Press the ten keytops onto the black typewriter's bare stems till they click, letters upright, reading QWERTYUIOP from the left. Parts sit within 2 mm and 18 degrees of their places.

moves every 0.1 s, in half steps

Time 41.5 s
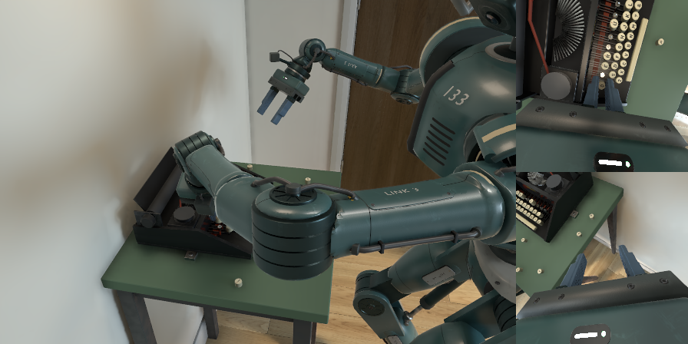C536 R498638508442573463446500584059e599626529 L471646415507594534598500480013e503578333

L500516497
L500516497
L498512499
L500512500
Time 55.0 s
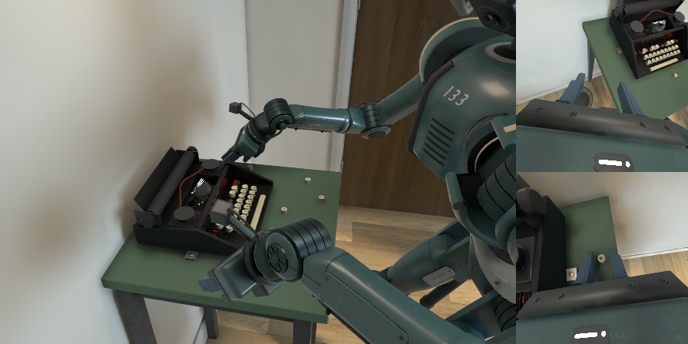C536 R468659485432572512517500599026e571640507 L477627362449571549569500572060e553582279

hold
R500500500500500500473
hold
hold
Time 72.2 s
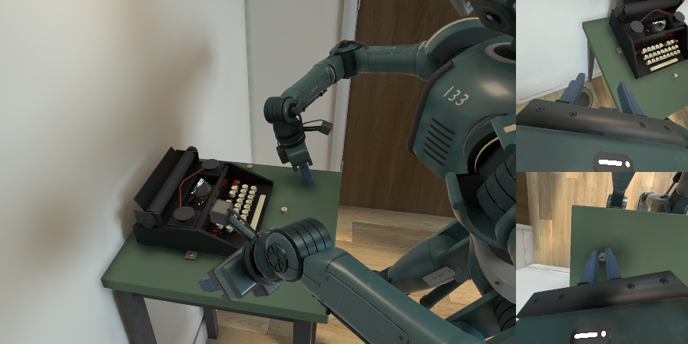C536 R525660464535594504513500401013e552602521 L477627362449571549569500572060e553582279

R466452478504548511500
R443450462506572515500
R425462450506586515500
R414468444502594514500
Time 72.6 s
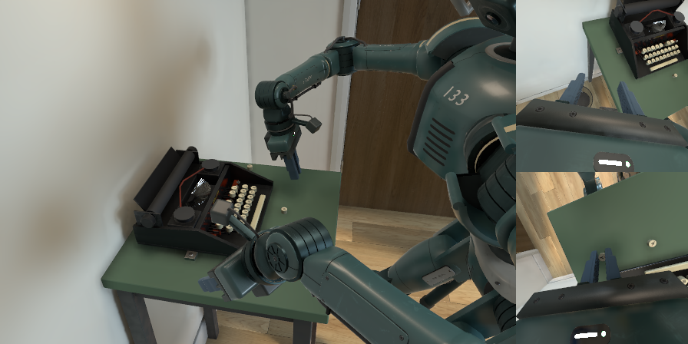C536 R514651457525597494464504407013e548599518 L477627362449571549569500572060e553582279

R411472442498596512500
R411476442495596509500
R409478441493596505500
R408482442489598501500
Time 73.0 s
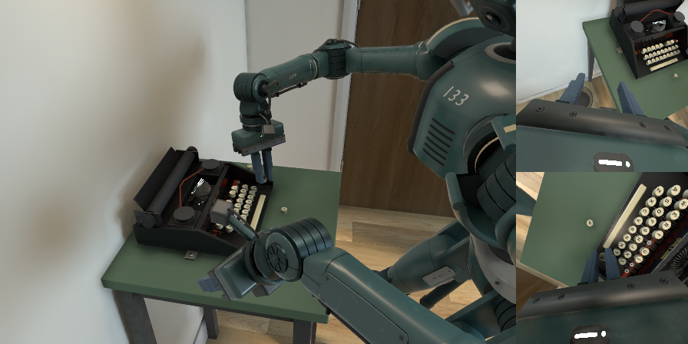C536 R494645444510597479411499454013e541598510 L477627362449571549569500572060e553582279

R411486445486594499500
R426496454484578498500
R448506466487558497500
R471512482491536498500
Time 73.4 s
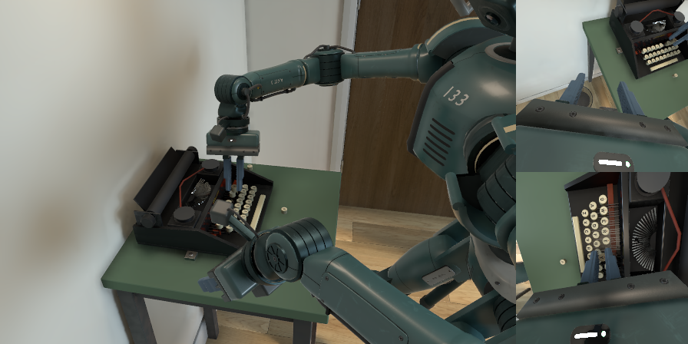C536 R478644434497595468401500511013e536600502 L477627362449571549569500572060e553582279

R487512494496518499500
hold
R500504500500502500500
hold
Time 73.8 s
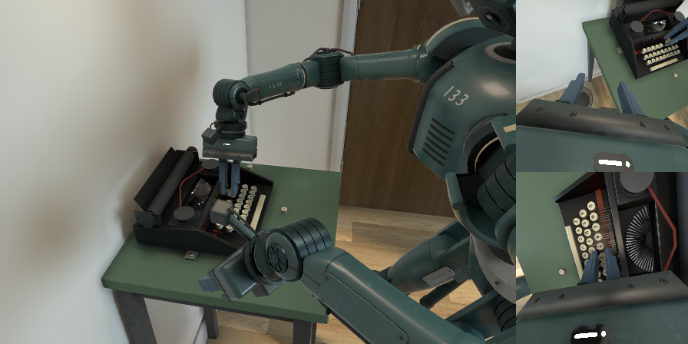C536 R477646433494594466402501519013e536601501 L477627362449571549569500572060e553582279

hold
hold
R501508498
R502516497
R502516497
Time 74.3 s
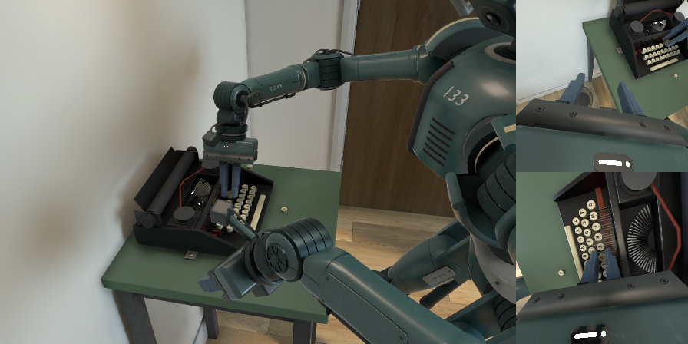C536 R477648433494594466402501520013e536602501 L477627362449571549569500572060e553582279

R501512498
R502512501
R502512501
R502512501500500500500
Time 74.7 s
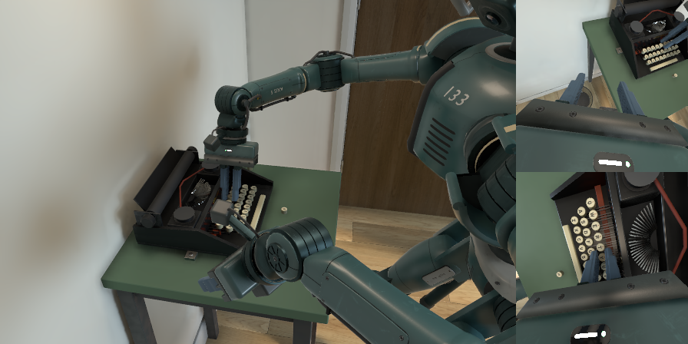C536 R477650433494594466402501520013e537603502 L477627362449571549569500572060e553582279

hold
hold
R503516500
R504526501
R506536502
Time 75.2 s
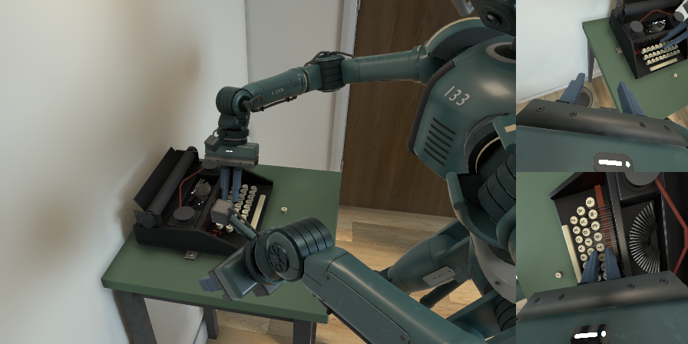C536 R477650433493593465402500520013e537603502 L477627362449571549569500572060e553582279

R508542503
R508544503
hold
hold
